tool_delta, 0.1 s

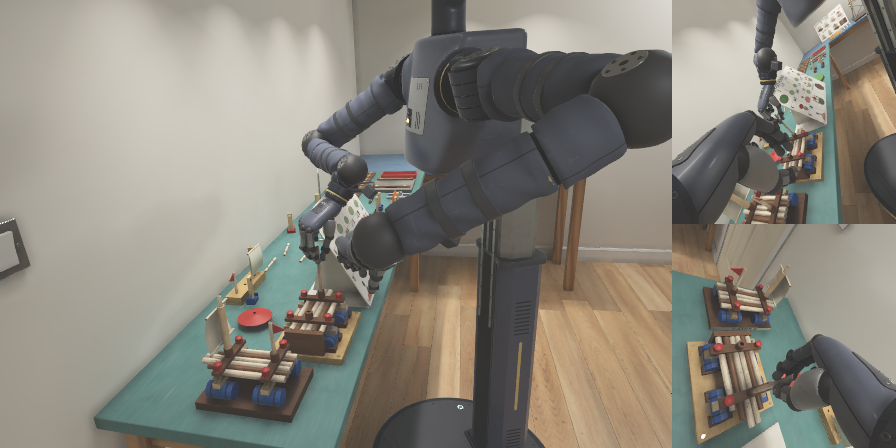R -71 430 992, -6 100 2, -86 -4 -51, 0, tips 15 39 124, 24 55 125, 6 53 125, -10 40 64, -21 40 58. L 34 352 704, -5 92 39, 12 39 -91, 20, tips 15 -29 125, 23 -64 125, 7 -65 125, -10 -40 66, -21 -39 60. Base. Camera 620, -2 33 94, 100 7 0

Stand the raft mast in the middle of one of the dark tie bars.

R500500500500500500505t500497500i500504500m500504500r500500501l500500500 L500500500500500500499t500500500m500500500r500500500l501500499 B500500500
